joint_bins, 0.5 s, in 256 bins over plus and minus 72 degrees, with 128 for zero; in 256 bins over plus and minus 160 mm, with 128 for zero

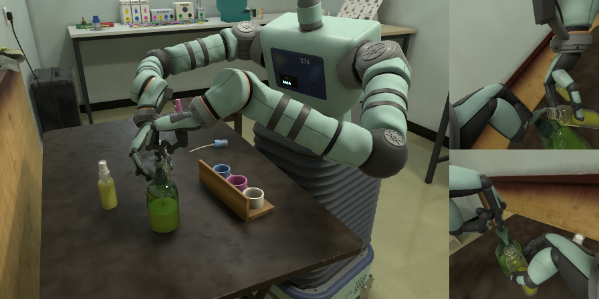R joints 89 42 -63 86 -123 55 -111, 634 39 843, -19 70 -69, 97 2 -24, 25, tips 12 19 105, 18 56 106, 4 57 106. L joints 74 48 -36 102 67 -73 51, 659 84 901, 30 -18 -94, -81 47 -35, 0, tips 18 -37 68, 15 -39 104, 5 -37 63. Torso joints 118. Base. Camera 971 662 1235, -57 -69 -44, -77 64 -1

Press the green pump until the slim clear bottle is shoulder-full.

128 129 128 130 127 128 130 33 128 128 128 128 128 128 128 128 128 132 130 129 130 133 123 131 0 128 128 128 128 129 128 128 128 128 128 128 128 128
